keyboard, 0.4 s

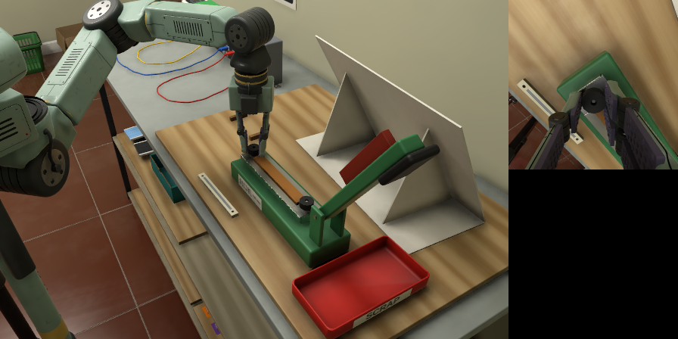R -16 529 775, 0 100 0, 99 0 -11, 25. Camera 638, -2 61 79, 100 3 0

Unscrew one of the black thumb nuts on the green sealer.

> q30 z15
